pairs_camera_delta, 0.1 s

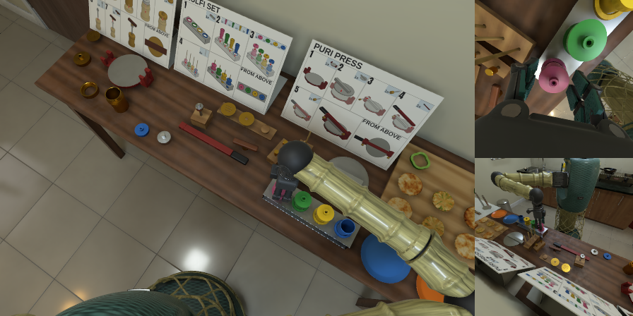R 142 88 974, 1 38 93, -22 90 -37, 63. Base. Camera 1043, -1 -38 -93

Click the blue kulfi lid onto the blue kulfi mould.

position x=+1 y=-1 z=-2 grip=+7 | base forward=+0 left=+0 turn_left=+0.0
